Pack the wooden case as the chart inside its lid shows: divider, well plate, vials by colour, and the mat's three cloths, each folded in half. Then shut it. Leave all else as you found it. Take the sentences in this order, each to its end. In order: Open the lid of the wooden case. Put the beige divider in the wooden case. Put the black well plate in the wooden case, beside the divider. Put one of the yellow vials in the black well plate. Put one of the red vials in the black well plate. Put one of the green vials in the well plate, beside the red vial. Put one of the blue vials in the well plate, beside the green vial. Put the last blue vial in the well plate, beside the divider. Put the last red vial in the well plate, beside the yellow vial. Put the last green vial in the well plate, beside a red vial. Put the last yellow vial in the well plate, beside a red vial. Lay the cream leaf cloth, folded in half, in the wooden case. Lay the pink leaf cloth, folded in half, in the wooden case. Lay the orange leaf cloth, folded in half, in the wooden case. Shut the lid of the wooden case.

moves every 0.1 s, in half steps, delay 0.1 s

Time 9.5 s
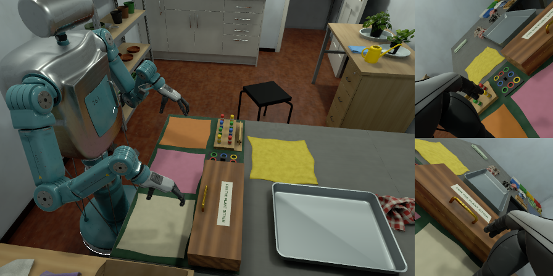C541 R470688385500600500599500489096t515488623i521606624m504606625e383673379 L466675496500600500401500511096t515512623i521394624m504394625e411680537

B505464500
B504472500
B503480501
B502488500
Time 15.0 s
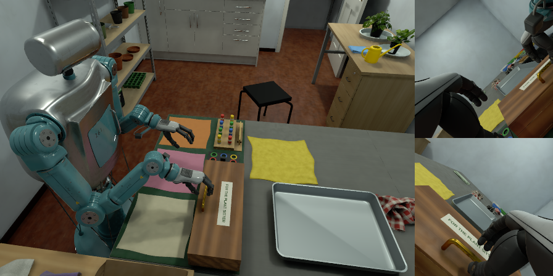C541 R502699403534594496593466489032t515524625i521570625m504570625e405698383 L480687459555582485421557521064t515492625i521414626m504414625e389704510

R510526499e501494478
R504514500500500500500e501496488
R502506500
hold
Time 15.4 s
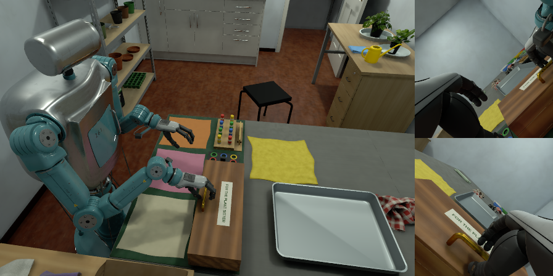C541 R504704403534594496593466489032t515524625i521570625m504570625e405697379 L480687459555582485421557521064t515492625i521414626m504414625e389704510

hold
Rt500502500i500499500
Rt500505500i500495500m500496500
Rt500505500
Rt500505500i500495500m500496500
Rt500505500i500494500m500496500
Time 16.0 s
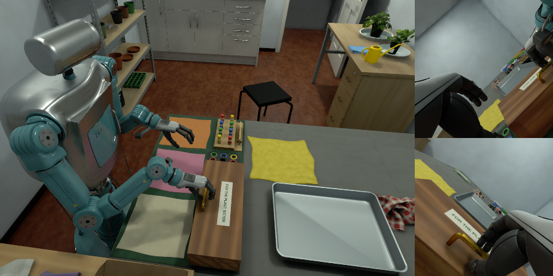C541 R504704403534594496593466489023t515528625i521566626m504567625e405697379 L480687459555582485421557521064t515492625i521414626m504414625e389704510

Rt500504500i500495500m500496500
Rt500504500i500494500m500496500
Rt500504500i500494500m500496500
Rt500505500i500494500m500496500
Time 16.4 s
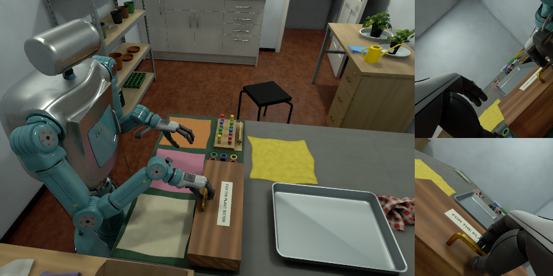C541 R504704403534594496593466489013t516533625i521559626m504562625e405697379 L480687459555582485421557521064t515492625i521414626m504414625e389704510

Rt500505500i500494500m500496500
Rt500505500i500494500m500495500
Rt499500499i500498499m500495500
Ri500499499m500495500
